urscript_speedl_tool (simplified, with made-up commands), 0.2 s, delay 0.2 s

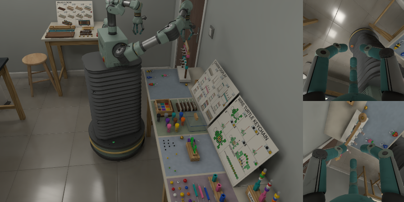R 283 725 1753, 9 100 0, -99 9 -7, 36, tips 0 -26 147, 23 13 147, -23 13 146. L -103 832 2123, 0 100 0, 95 0 -32, 32, tips 0 24 146, 21 -12 147, -21 -12 147. Base. Camera 1867, 2 61 80, 100 -3 0

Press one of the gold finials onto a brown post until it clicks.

right: speedl(in_tool([0.168, 0.121, 0.076, 0.05, -0.04, -0.34]), a=5)
right: rq_move(190)
right: set_thumb([0.000, 0.000, 0.000])
right: set_index([0.000, 0.000, 0.000])
right: set_middle([0.000, 0.000, 0.000])
left: speedl(in_tool([0.000, 0.000, 0.000, 0.00, 0.00, 0.00]), a=5)
left: rq_move(197)
left: set_thumb([0.000, 0.000, 0.000])
left: set_index([0.000, 0.000, 0.000])
left: set_middle([0.000, 0.000, 0.000])
set_base([0.000, 0.000, 0.00])
